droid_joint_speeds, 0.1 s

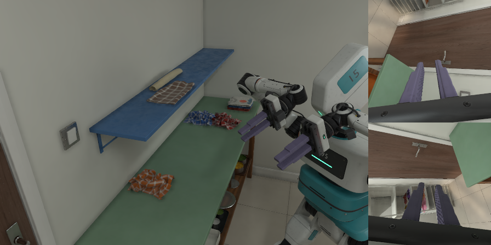R joints 137 33 -83 120 76 -95 -4, 460 -93 476, 91 1 -42, -42 0 -91, 24. L joints 144 35 -89 121 79 -90 -4, 460 103 476, 91 0 -42, 42 0 91, 24. Torso joints 293. Base. Camera 1028 680 999, -36 -82 -44, -91 41 -4

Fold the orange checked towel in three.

[-0.01, 0.02, 0.00, 0.02, 0.00, 0.00, 0.00, 0.81, 0.00, -0.01, 0.00, -0.01, 0.00, 0.00, 0.00, 0.81, 0.000, 0.148, -0.001, -0.42]
